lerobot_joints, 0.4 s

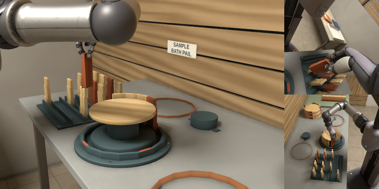R joints 127 90 65 126 -48 -76 -58, 326 -181 232, 0 8 -100, -7 99 8, 4, tips 13 31 104, 20 47 105, 5 47 105, -8 36 46. Torso joints 778. Base. Camera -395 -772 380, 84 46 -29, 48 -88 0
{"j1.pos": 127.2, "j2.pos": 89.7, "j3.pos": 64.6, "j4.pos": 126.2, "j5.pos": -48.1, "j6.pos": -76.5, "j7.pos": -58.3, "grip.pos": 5, "thumb_x.pos": 12.8, "thumb_y.pos": 30.7, "thumb_z.pos": 104.3, "index_x.pos": 19.5, "index_y.pos": 47.4, "index_z.pos": 105.3, "middle_x.pos": 4.7, "middle_y.pos": 46.6, "middle_z.pos": 105.3, "ring_x.pos": -8.2, "ring_y.pos": 35.9, "ring_z.pos": 46.5, "t1.pos": 777.7, "forward.pos": 0.0, "left.pos": 0.0, "turn_left.pos": 0.0}

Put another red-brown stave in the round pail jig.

{"j1.pos": 120.8, "j2.pos": 105.0, "j3.pos": 67.5, "j4.pos": 128.5, "j5.pos": -60.4, "j6.pos": -73.7, "j7.pos": -50.7, "grip.pos": 0, "thumb_x.pos": 14.0, "thumb_y.pos": 41.7, "thumb_z.pos": 101.1, "index_x.pos": 18.6, "index_y.pos": 41.7, "index_z.pos": 103.4, "middle_x.pos": 4.5, "middle_y.pos": 41.2, "middle_z.pos": 102.9, "ring_x.pos": -8.2, "ring_y.pos": 35.5, "ring_z.pos": 46.8, "t1.pos": 779.0, "forward.pos": -0.2, "left.pos": -0.1, "turn_left.pos": 0.0}
